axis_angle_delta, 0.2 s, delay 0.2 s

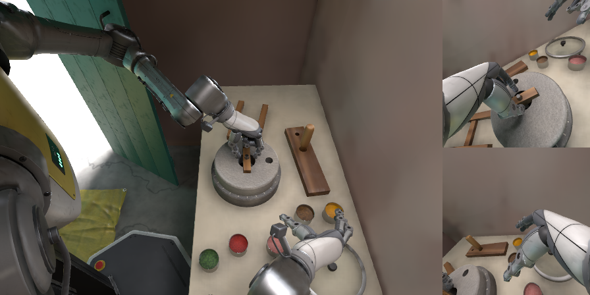R 509 -318 923, 50 65 -57, 79 -61 0, 104, tips 9 -10 133, 26 112 135, 7 113 135, -11 44 71. L 534 -57 859, -9 -16 -98, -80 60 -2, 20, tips 14 -25 134, 16 -76 135, 7 -45 78, -11 -43 71. Base. Camera 209 -418 1504, 34 52 -78, 81 -58 -4

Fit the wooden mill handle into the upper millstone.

right position: 0.0 0.0 0.0; thumb: 0.0 0.0 0.0; middle: 0.0 0.1 -0.1; ring: 0.0 0.0 -0.1
left position: 2.2 0.6 3.6; rotation: -0.74 0.19 0.65 6.0; gripper: 3.4; thumb: -0.1 1.1 0.0; index: 0.0 -1.1 0.0; middle: -0.1 -0.1 0.2; ring: 0.0 0.0 0.0
base: 0.0 0.0 0.0
